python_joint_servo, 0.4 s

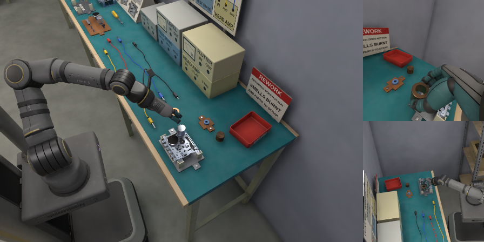R joints 83 -55 67 124 50 39 47, 482 5 108, 50 20 -84, 36 -93 0, 30, tips 13 16 104, 18 58 106, 3 59 106. Torso joints 356. Base. Camera 312 -489 757, 22 56 -80, 93 -37 0
arm.servo_j([1.442, -0.967, 1.175, 2.173, 0.867, 0.681, 0.821])
arm.gripper.move(0.030)
arm.move_thumb(0.013, 0.016, 0.104)
arm.move_index(0.018, 0.058, 0.106)
arm.move_middle(0.003, 0.059, 0.106)
torso.move(0.356)
base.move(0.000, 0.000, 0.000)

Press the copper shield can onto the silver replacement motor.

arm.servo_j([1.543, -0.856, 1.206, 2.166, 0.857, 0.599, 0.718])
arm.gripper.move(0.015)
arm.move_thumb(0.013, 0.026, 0.102)
arm.move_index(0.018, 0.052, 0.104)
arm.move_middle(0.004, 0.054, 0.104)
